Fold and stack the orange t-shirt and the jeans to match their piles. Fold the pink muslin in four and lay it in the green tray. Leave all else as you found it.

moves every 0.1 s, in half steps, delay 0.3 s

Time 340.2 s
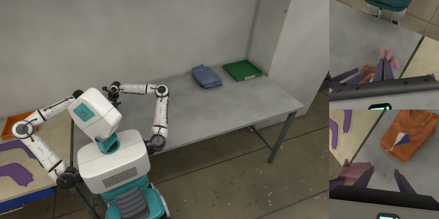C542 R384744505455588488554538575076e490692501 L374729472497600508434504425004e323666412

R508494480507476525500 L492492501501476497500
R506494481507478525503 L490494501501476497500
R504496482511482526500 L492494501499474498500
R502496482514484527500 L492494501499474498500
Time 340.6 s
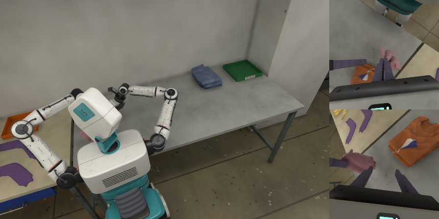C542 R387742501441579482531542585084e501700501 L372727473497600508449505414004e324664410

R500494481516484528500 L492492501499474498500
R499494479516484528506 L492492501499472498500
R501494478514486529500 L492494501499472498500e509490490
R501496478514486529500 L492494501499472498500
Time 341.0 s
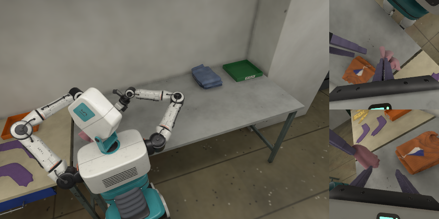C542 R387741497429567480511538592087e510707499 L370726473497600507467506406004e324663409

R500496477516484528500 L492494503499472498500
R500496475515484526505 L492496503499472498500e498500501
R500494475514486529500 L492496501499472498500e496502499
R497494473514486529503 L492496501499474498500e499498496
